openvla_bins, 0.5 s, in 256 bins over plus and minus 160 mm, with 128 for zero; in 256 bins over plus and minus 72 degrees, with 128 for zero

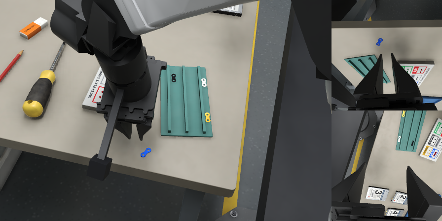R 163 -207 639, -21 74 63, -97 -11 -20, 75. L -48 37 615, 8 38 92, -99 -11 13, 16. Camera 548, 6 -63 -77

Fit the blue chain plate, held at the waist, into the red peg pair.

128 128 128 128 128 128 255 137 131 129 144 153 164 55
